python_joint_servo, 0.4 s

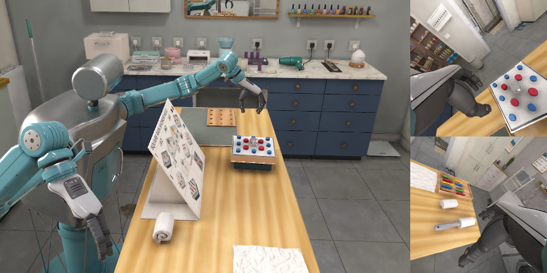R joints 145 84 -82 95 -106 105 -148, 465 -553 1073, 0 0 -100, 87 -50 0, 96, tips 15 -12 123, 21 106 124, 4 106 125. L joints 115 46 -62 79 62 -97 40, 664 343 1033, 0 0 -100, -96 -26 0, 47, tips 15 -16 124, 24 -78 126, 7 -78 125. Torso joints 136. Base. Camera 836 -1047 1588, -23 87 -44, 97 26 1
right.servo_j([2.522, 1.472, -1.427, 1.664, -1.856, 1.829, -2.587])
right.gripper.move(0.096)
right.move_thumb(0.015, -0.012, 0.123)
right.move_index(0.021, 0.106, 0.124)
right.move_middle(0.004, 0.106, 0.125)
left.servo_j([2.006, 0.796, -1.084, 1.385, 1.074, -1.695, 0.697])
left.gripper.move(0.047)
left.move_thumb(0.015, -0.016, 0.124)
left.move_index(0.024, -0.078, 0.126)
left.move_middle(0.007, -0.078, 0.125)
torso.move(0.136)
base.move(0.000, 0.000, 0.000)

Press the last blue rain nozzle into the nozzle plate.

left.servo_j([2.007, 0.798, -1.082, 1.387, 1.075, -1.699, 0.696])
